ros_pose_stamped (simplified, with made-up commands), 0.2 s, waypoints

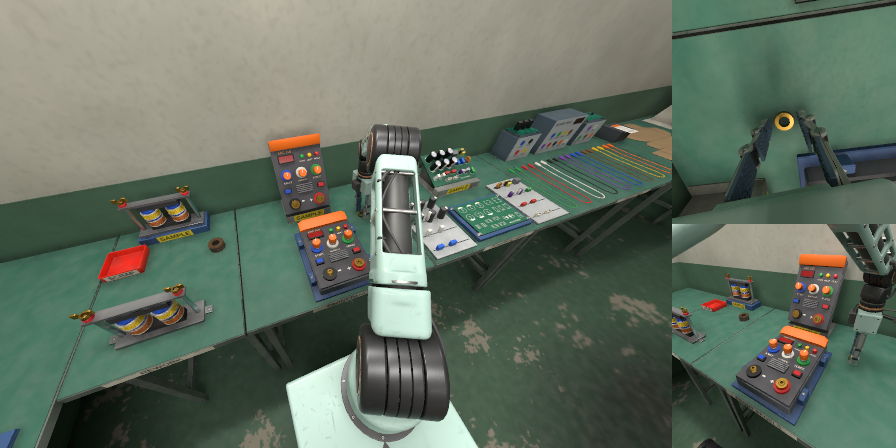R 611 -264 25, -1 1 -100, -99 -11 1, 46. Base. Camera -5 105 680, 64 -26 -72, -37 -93 0
pose: {position: {x: 0.6113, y: -0.2639, z: 0.0248}, orientation: {x: -0.744, y: 0.668, z: 0.006, w: 0.001}}
gripper: {position: 0.0456}
base: {forward: 0.0000, left: 0.0000, turn_left: 0.000}

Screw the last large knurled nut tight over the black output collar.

pose: {position: {x: 0.6112, y: -0.2639, z: 0.0247}, orientation: {x: -0.744, y: 0.668, z: 0.006, w: 0.001}}
gripper: {position: 0.0156}
